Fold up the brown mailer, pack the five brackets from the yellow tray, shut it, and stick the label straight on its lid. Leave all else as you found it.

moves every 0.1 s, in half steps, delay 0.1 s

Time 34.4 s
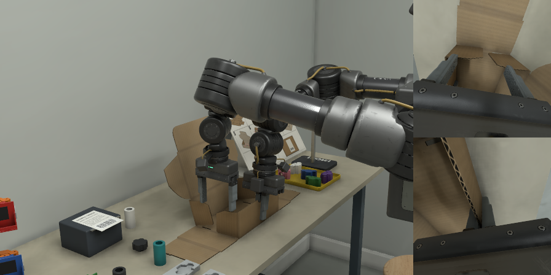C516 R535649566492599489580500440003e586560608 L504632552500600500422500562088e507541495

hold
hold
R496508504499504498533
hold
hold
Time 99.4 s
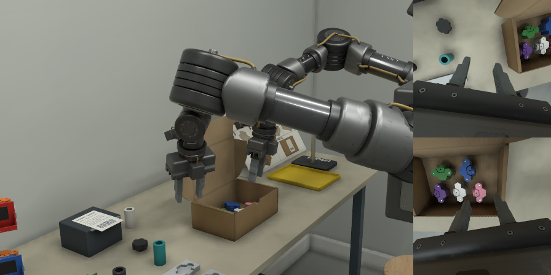C516 R533623583483598505539502592044e594533610 L485616531492596528593497538044e499532453

R533458544497412517500e590472571 L484480517507564501500
R533456544497412517500 L486480516507564501500
R530458547498414514500 L485480514507562501500
R518466567497424513500 L484482513507562501500
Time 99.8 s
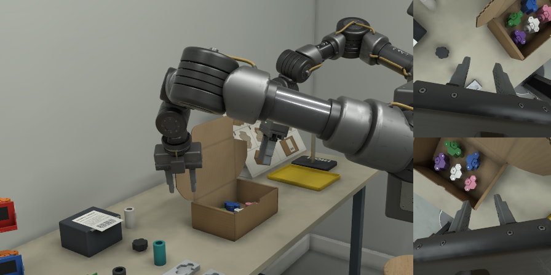C516 R540613592472595489476505597044e612527626 L482612534506594533600496492044e499531453

R504472588499434512500 L482480513508562503500
R490478601498442510500 L480482519507558501500
R481482601499450507500 L479482524505550502500
R472488579499464507500 L479486529503530501500e510502564
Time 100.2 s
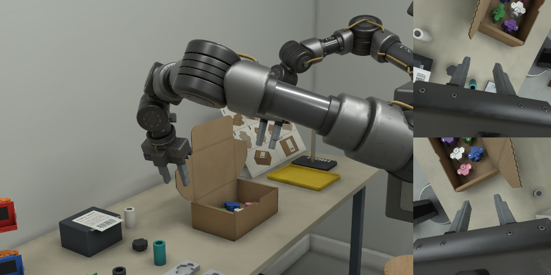C516 R542607609474593474433502574044e622526632 L478608537520592533587499450044e500529461

R467494550500480504500 L481490530e507510550
R468498525 L486496525500502500500
R472500512502498499500 L488496517
R485500505 L494496510
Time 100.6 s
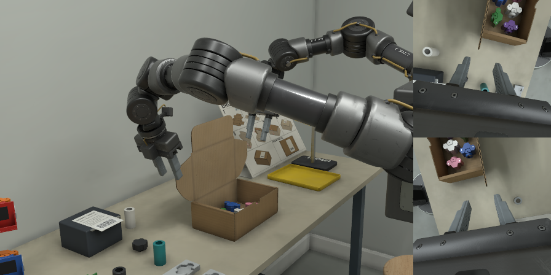C516 R535605622476592468421500561044e616528628 L474606543524592531579499439044e502530473

R495500503
hold
hold
hold
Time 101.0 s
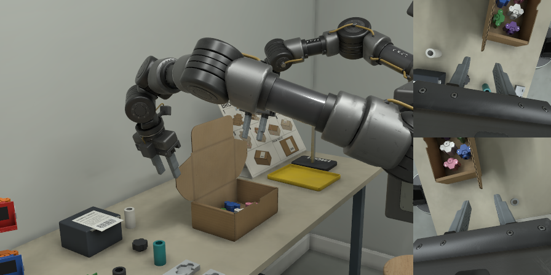C516 R533605622477592469421500561044e613528627 L474605544524592531579500439044e503530475

hold
L499500498
hold
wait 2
R492506488 L509506509
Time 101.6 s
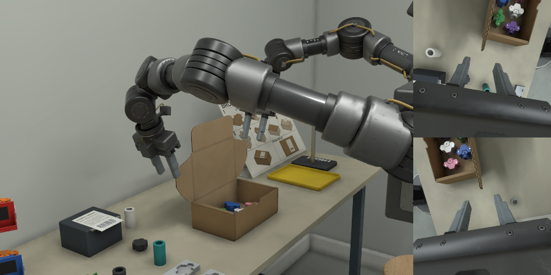C516 R533605622476592469421500561044e613528627 L473605544524592531579500439044e503530475

R485514479 L517514521
R478518471 L522518529
R477518471 L522518531
R481514476 L519514524
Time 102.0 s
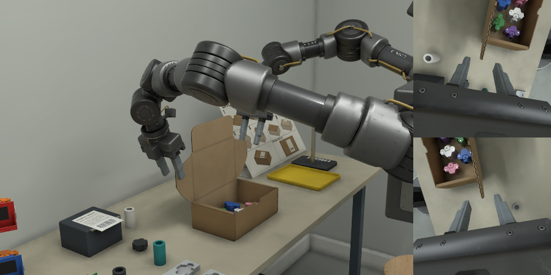C516 R530608618477592469421500561044e611530626 L477608549524592531579500439044e503532477

R487510482501500502460 L514510515500500500460
R494502492501500502460 L508504507500500500460
R498500496500500500460 L504500503500500500460
R500500500500500500464 L500500500500500500472
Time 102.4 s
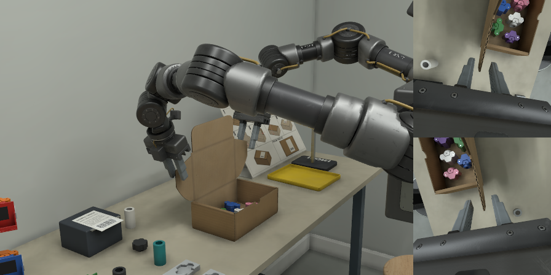C516 R527610615476592469421500561029e608531624 L479610551524592531579500439022e503533479

L500500500
hold
R502498499500504500500 L502500499500498500500
R508498494500520500500 L508502494500482500500
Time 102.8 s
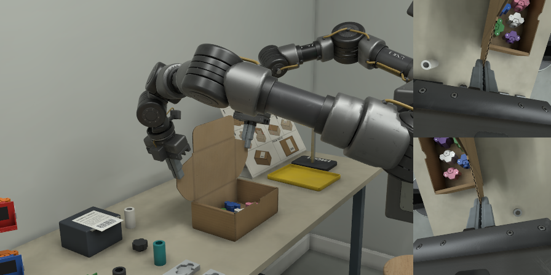C516 R527610615476592469421500561002e608531624 L479610552524592531579500439002e503533479

R515498486500538500500 L517502489500462500500
R519498479500554500500 L527500487500444500500
R518500473498564501500e538496526 L531500487502436499500
R516500470498568501500 L533500490501432497500
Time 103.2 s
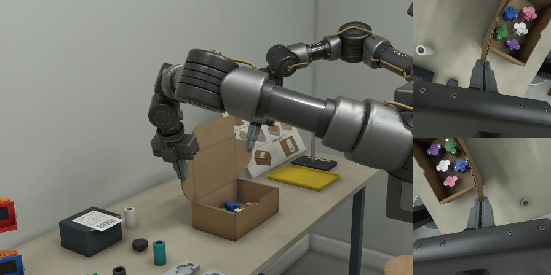C516 R530610612470592476438500578002e614531629 L482610550515592536592501460002e500534469

R514500466500570500500 L536500495501430497500
R509500464500572500500 L536500500501428497500
R504500464500572500500 L536500504501428497500
R497500463500570500500 L536500509499430498500
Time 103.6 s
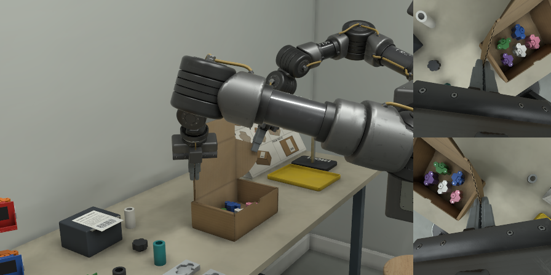C516 R533610605461592497491499600002e616530630 L490610549493592539599501516002e498535461

R494500465500572500500 L536500513499428498500e516480555
R489500465498570501500 L531500518499430498500e521478568
R488500468498566501500 L529500521499434498500e525480577
R486500471500558500500 L524500521500442500500e529480575
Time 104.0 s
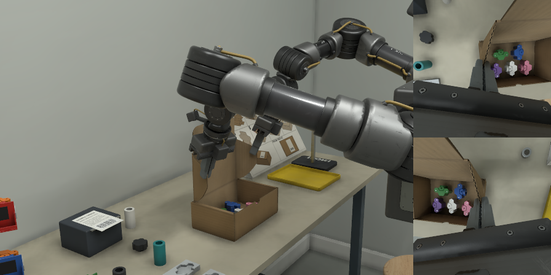C516 R532610597464592516541500591002e606527621 L497610552475592530578500563002e501532471

R487504475501548502500e452484437 L520504517503452501500e534472563
R502514477510530515500e471478452 L521514503513472513500e522480534
R518524478522510529500e481488467 L525526487523490529500
R527532478529500535500 L526534480529498535500e503512519
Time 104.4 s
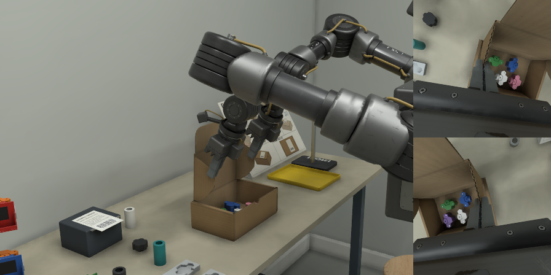C516 R531611593463588531566501575002e596524608 L501611554460588528557500582002e507527483

R523534479528498533500e458508443 L522536482527500536500e520504548
R517534485523500529500e453504425 L518534487522500531500e529502566
R513528489518500522500e457510428 L513528491518500522500e534504568
R506518495510498511500 L507518496510502511500e527504545
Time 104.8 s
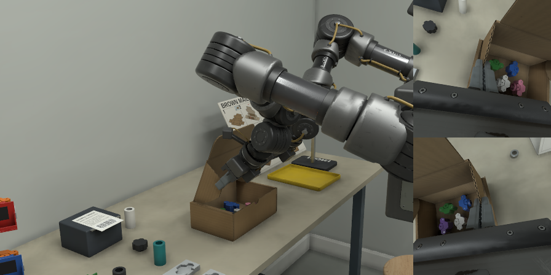C516 R535618589444569546565503576002e589525598 L506618550441568543557498582002e510528491

Le508500512
R500504500499500498500 L501504502
L501504502499500498500
hold
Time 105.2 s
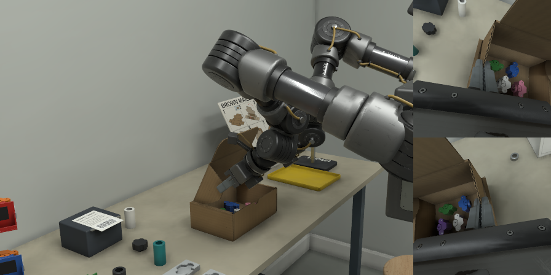C516 R536619589441565548565503576002e586526592 L506619550439565545557497582002e513528497

hold
L501504502497502499526
hold
hold
hold
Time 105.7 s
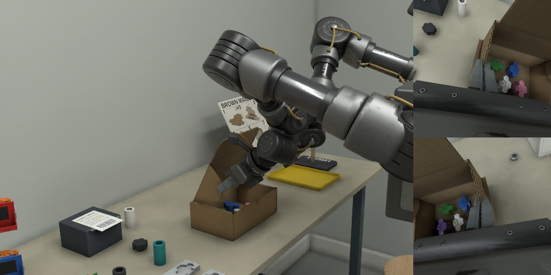C516 R536619589441565548565503576002e586526592 L506619550438565545557498582003e513529498

L498500501499500498500
hold
R498502501499500498500 L500500496499500498500
L513502482491504491500
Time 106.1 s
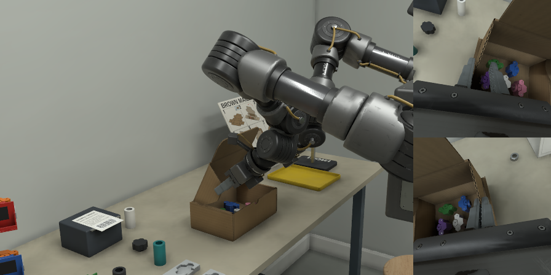C516 R536619589441565548565503576002e586526592 L506619550439566545558498582028e513529497

L525500465483510484500
R500504500 L514494448482512482500
L490486440486506485540
L461468450496488484540
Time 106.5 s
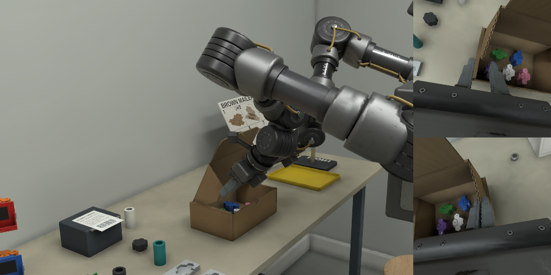C516 R536619589441565548565503576002e586526592 L510619543447574541562500579028e509526488

L442450469505468479540
L437432496512446471527
L441422516516430465500
L444418530519422462500
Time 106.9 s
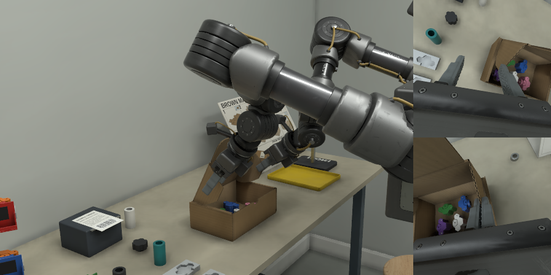C516 R536619589441565548565502576002e586526592 L500609536452581533544490589071e506521470

L447418533519420462500e522466509
L453420535519420462500e524470521
L466426539521420461500e531466536
L496444554521420461500e534474555
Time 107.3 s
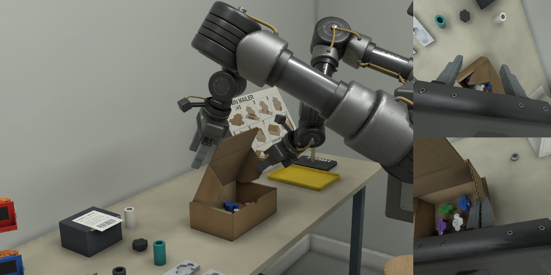C516 R536619589441565548565502576002e586526592 L489594542460589521491474596070e510514471

L527462567520424463500e539478570
L553480579514440470500e539490577
L563490585510458479500e538500580
L564498582506478490500
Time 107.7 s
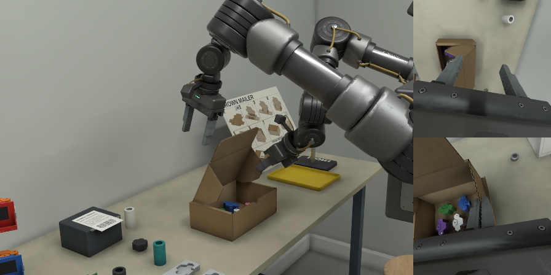C516 R536619589441565548565502576002e586526592 L490584553475596516435472571070e518509484

L558504571
L549504558
L539504543
L530508516
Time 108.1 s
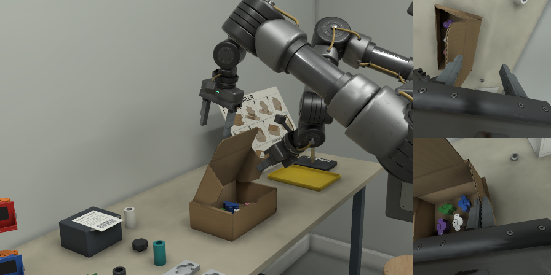C516 R536619589441565548565502576002e586526592 L504583571479597516424474560070e525511499

L528516493
L522522482
L516524483
L513530487499500498500
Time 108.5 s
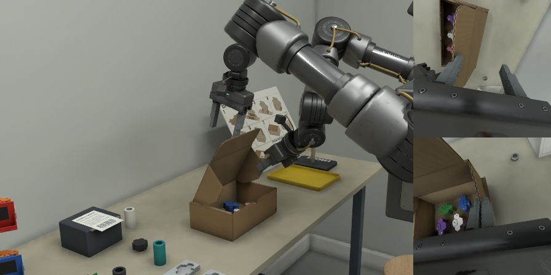C516 R536619589441565548565502576002e586526592 L510586572479596516424473560070e525511499

L511536490
L508540494
L503542496
L499540498
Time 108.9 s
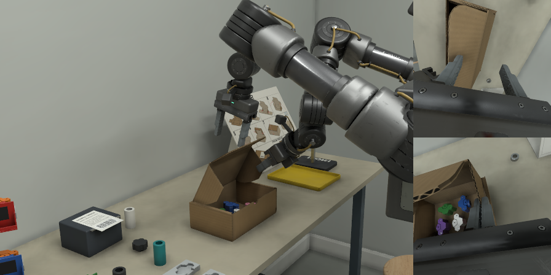C516 R536619589441564548565502576002e585527592 L513592569480597516424475560070e522514498

L502540499e492514502
L504538496
L510534493
L507524492
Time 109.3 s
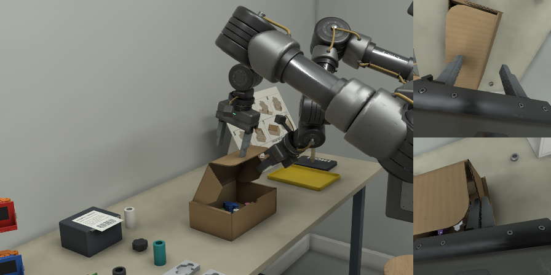C516 R536619589441565548565502576002e585527592 L514599569480597516424475560070e520517498

hold
L501504497
hold
R500500500499502498526
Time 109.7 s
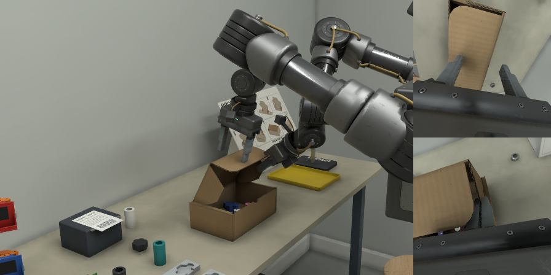C516 R536619589441565548564502576002e586527592 L515601568480597516424474560070e519518498

hold
hold
R500500500
R504500498498500496500
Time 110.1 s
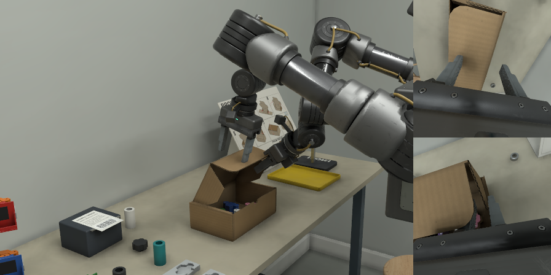C516 R536619589441565548565502576028e585527592 L515601568480597516424474560070e519518498

R519502488494496487500
R538500478488492481500
R555500493487492479500
R562498516488496481532
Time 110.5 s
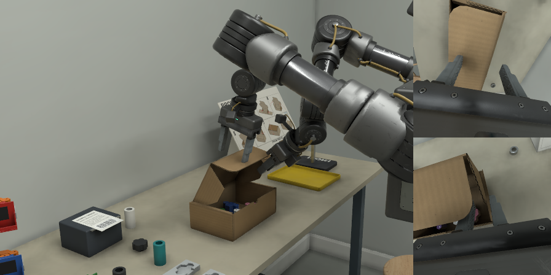C516 R540619586445571544563501578028e588525595 L516601568480597516424475560070e519518498

R558500545487504488500
R553504561481516494500e564494582
R535514552466540495500e559506578
R513520529450560494500e550520569
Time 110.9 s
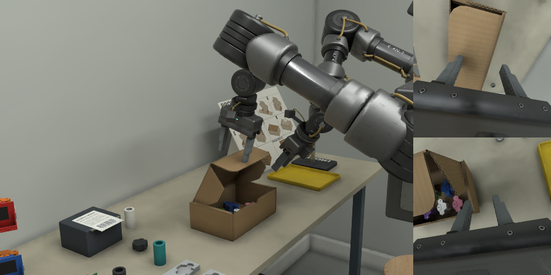C516 R552619594453580538565503576046e598522609 L516601568480597516424475560070e519518498

R500524513441568494500e545528563
R496524511441568494530e543534559
R494522510441570494500e541540555
R486520507440570492500e537548551
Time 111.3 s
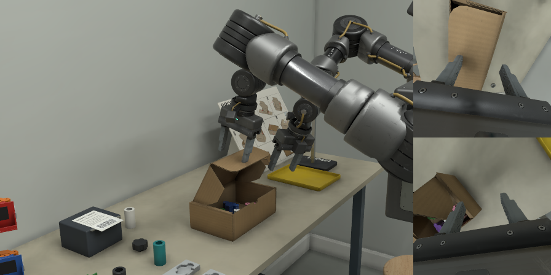C516 R553624598471593521592521534074e608527623 L516601568480597516424475560070e519518498

R468514503441570494500e524552539
R450510498441568494500e513556529
R443508497444564495500e507558523
R445506497448560495500e502558517
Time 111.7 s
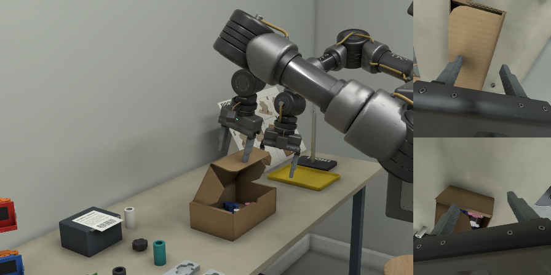C516 R547627599479597491595518475090e613538631 L516601568480597516424475560070e519518498

R452510493458550496500e499550512
R461514488470534497500e493542504
R472516485486518498500
R480518483496506500500
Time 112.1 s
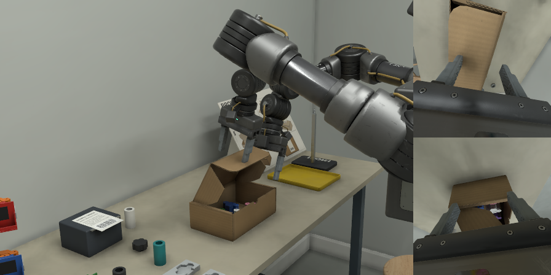C516 R537629598476592469580501440090e613548633 L516601568480597516424475560070e519518498

R490524489
R498528496
R502518499
hold
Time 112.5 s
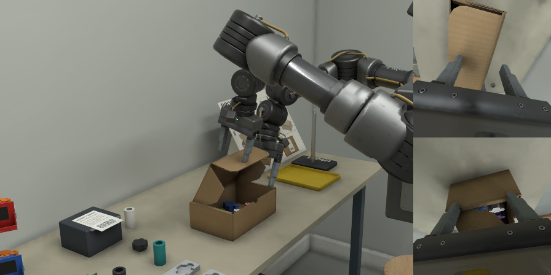C516 R535633595475591468578499438090e610552632 L516601568480597516424475560070e519518498

R500516500
hold
L497506499
L506514495
L516524487500498500500
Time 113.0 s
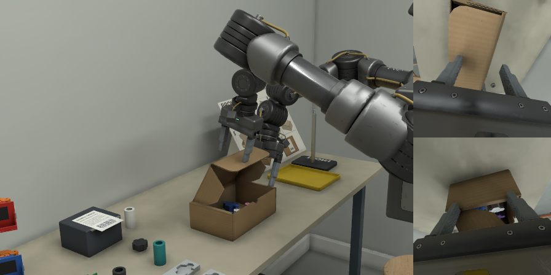C516 R535633595474591467578499438090e611552632 L516601567480597516424474560070e519519498

L522532482
L526540480500498500500
L524542481
L521542485
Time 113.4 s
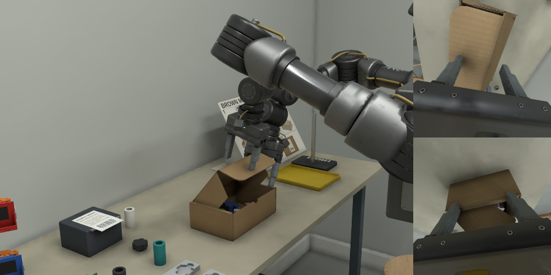C516 R535633595475591467578499438090e611552632 L520607564480597516423474559070e517521498

L514538488
L506534495
L496528504
L486526512
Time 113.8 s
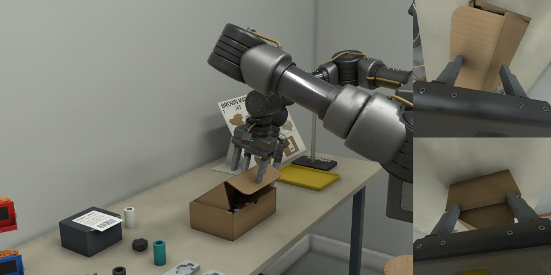C516 R535633595474591467578499438090e611552632 L524615561480597516423474559071e515525498

L479524515
L476522519
L472518521e503508510
L472514521
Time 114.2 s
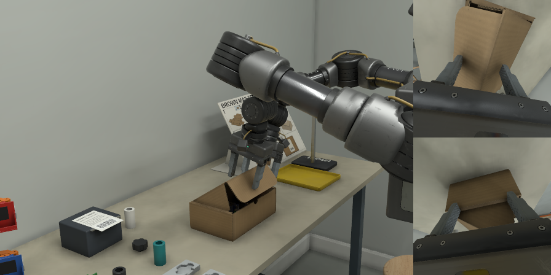C516 R534633595474591467578499438090e610552632 L521619563480597515423475559071e515529500

L474510520
L477510516
L488516508
L502524499
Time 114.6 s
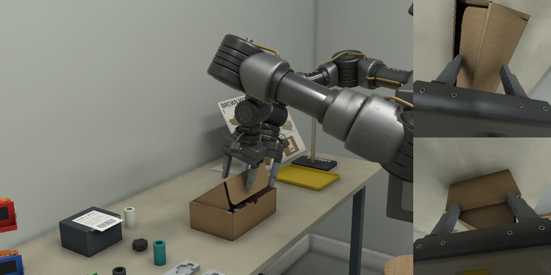C516 R534633595474591467578499438090e610552632 L518621566480597515423475559071e515531502

L510530493
L511530490501500502514
L514528488
L514524488499500498524
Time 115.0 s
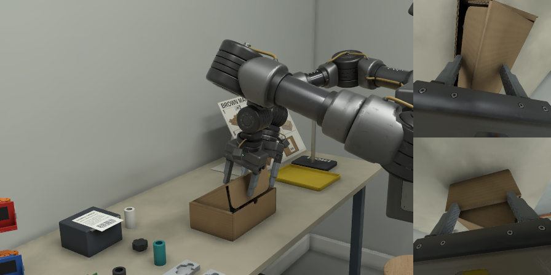C516 R534633595474591467578499438090e611552632 L519626565479596516423474559074e514533502

L514526488
L514530488
L511532490
L506528495
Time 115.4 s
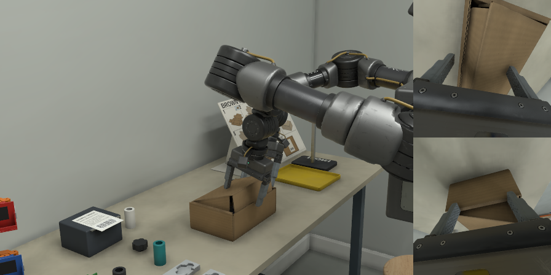C516 R534633595474591467578499438090e611552632 L522630563479596517423473558099e513536502

L503526496
L502524499
L502522499
L500518500
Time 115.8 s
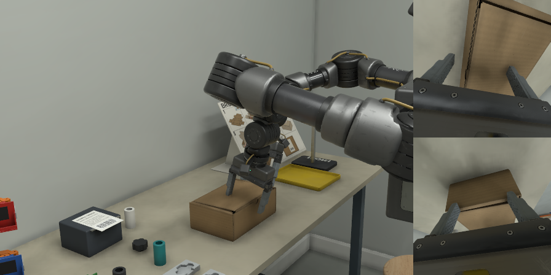C516 R534633595475591467578499438090e610552632 L523635562479596516423473559099e513540503

L500514500
hold
hold
R501494502 L499490498
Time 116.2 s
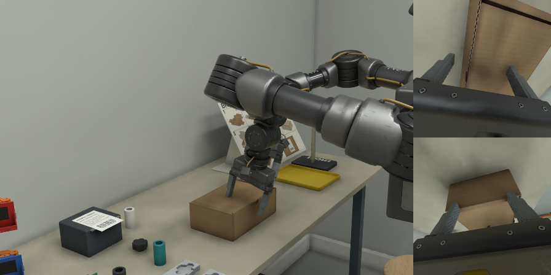C516 R534633595475591467578499438090e610552632 L523636562478596517424472558099e513540503

R501470502504500498460 L499464498e506468495
R498442501503496501460 L498432501e509444487
R502430499505488502460 L496414496500500500462
R501444502515460504465 L470422481507502505500
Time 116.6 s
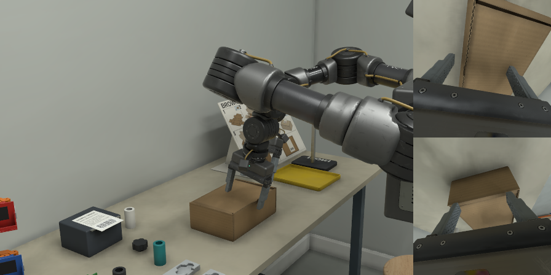C516 R534627596475591468579499439079e611548632 L522630562480597516423474559098e514534502

R496468506526430503500 L439444468515504508500
R490484507530414503500 L406472455521508512500
R488490508532412502500e450442431 L386488447527508513500
R491490509533412504500e455444429 L384496442528508515500
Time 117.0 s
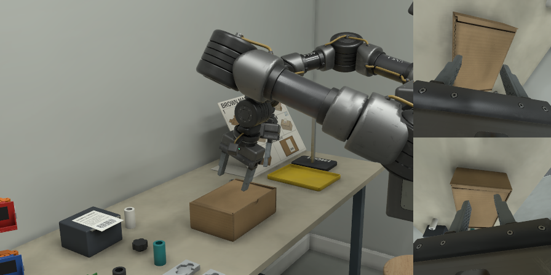C516 R534619597486595473597508478044e605537624 L511617557475593526427464558066e508528487

R495488512531412504500 L386492443529508517500e454534355
R495488512529416504500 L389492444529508517500e465542354
R491490513529420504500 L386494443529508517500e475552347
R489492510524432504500e482482464 L385500441529510517500e486566352
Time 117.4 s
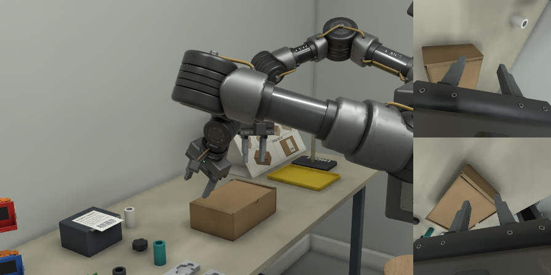C516 R532616599495599489591509541044e597526610 L487615545467583546436445553060e498535457

R492494506519444502500e488498481 L387502440531510518500e500572361
R496496506514460502500e492504493 L388502442531508518500e509572375
R498496505510474502500 L390502441531508518500e516568394
R499498503504486500500 L393504442531510518500e516562420
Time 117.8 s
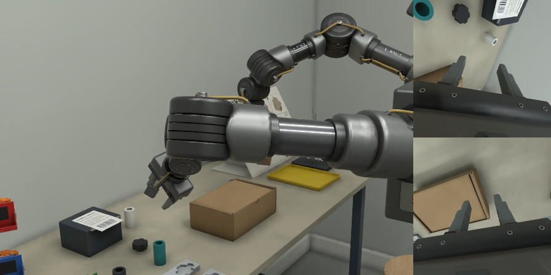C516 R530615600495600501568502573044e594524605 L466616534462569562445429545060e498548429

L398508444529510517500
L419516458521506512500
L445524476513504507500
L470526493506502504500
